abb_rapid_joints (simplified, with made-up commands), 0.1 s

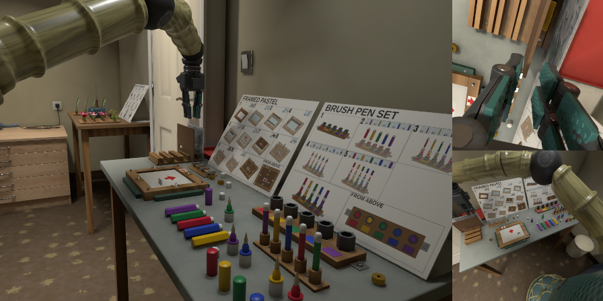R joints 118 -8 55 54 -44 -79 -31, 868 217 994, 0 0 -100, 98 -19 0, 22. Torso joints 522. Camera 160 -872 1124, 61 76 -21, 78 -62 2
MoveAbsJ [117.5,-7.7,54.8,53.9,-44.3,-79.4,-31.1], v10, fine, tool0;
g_MoveTo 22.0;
Set_torso [522.1];

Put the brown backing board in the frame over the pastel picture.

MoveAbsJ [115.5,-9.2,54.4,53.0,-45.2,-77.8,-30.3], v300, fine, tool0;
